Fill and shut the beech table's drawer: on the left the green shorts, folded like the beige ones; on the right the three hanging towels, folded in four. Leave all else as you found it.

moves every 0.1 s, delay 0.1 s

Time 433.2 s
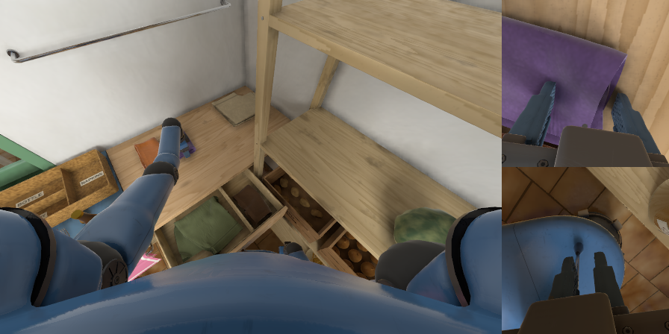C558 R549772277500600510600500499021e559650224 L408695399490599514559517421065e431617315 E500558

L499501502501500500492
L498501502501500501500
L498502502501500501493
L497501503502500502500
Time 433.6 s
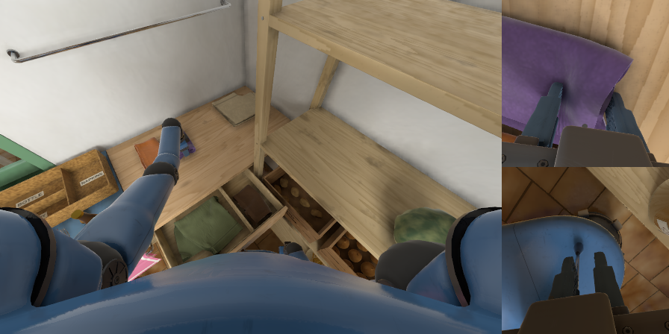C558 R549772277500599510600500499021e559650224 L407695400489598515559519421050e431617315 E500558

L497501503502500502492
L498501503502500502500
L498502502503500502493
L498502503503500502500
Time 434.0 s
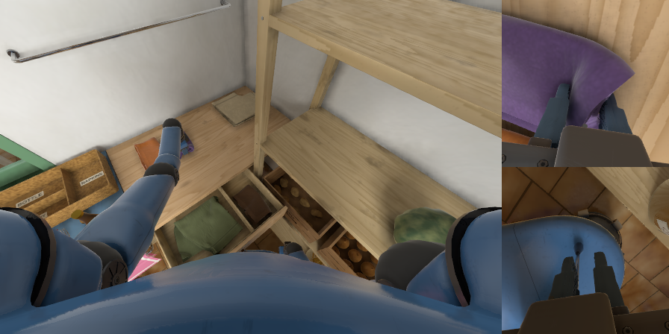C558 R549772277500599510600500499021e559650224 L406695401486597518558523422036e431618315 E500558

L498502503503500502492
L497501503505500503500
L497502503505500504492
L497502503505500504500
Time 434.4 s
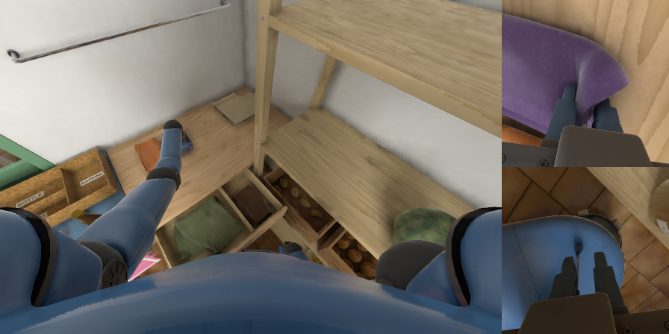C558 R549772277500599510600500499021e558650224 L405694402482595525557530424023e432622312 E500558

L498503503504500503500
L498502503
L497502503
hold
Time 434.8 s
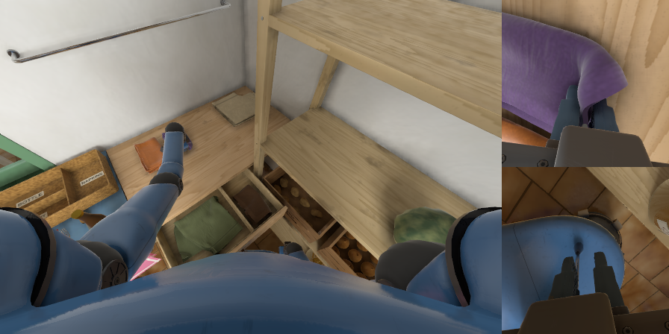C558 R549772277500599510600500499021e558650225 L404694404478593530555537425016e433624310 E500558

hold
hold
L499502500500500500492
L499502500500500500492
L499502500500500500492
